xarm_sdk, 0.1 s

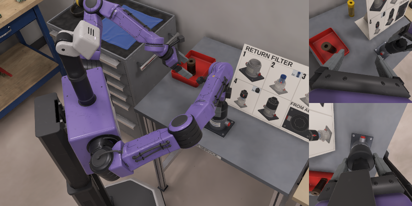R 569 -23 129, 0 0 -100, -53 -85 0, 76. L 491 178 210, 61 -10 -79, -16 -99 0, 94. Base. Camera 183 -886 1269, 8 65 -75, 96 -26 -11
right.set_servo_cartesian([569.1, -23.4, 129.5, 180.0, -0.1, -32.0])
right.set_gripper_position(690)
left.set_servo_cartesian([490.8, 177.6, 210.1, -180.0, -38.1, -9.1])
left.set_gripper_position(846)
base.move(0.0, 0.0, 0.0)

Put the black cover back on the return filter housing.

right.set_servo_cartesian([568.4, -22.8, 128.4, 180.0, -0.1, -69.9])
right.set_gripper_position(602)
left.set_servo_cartesian([490.7, 178.0, 210.1, -180.0, -38.1, -9.0])
left.set_gripper_position(850)
base.move(-0.1, 0.0, 0.0)
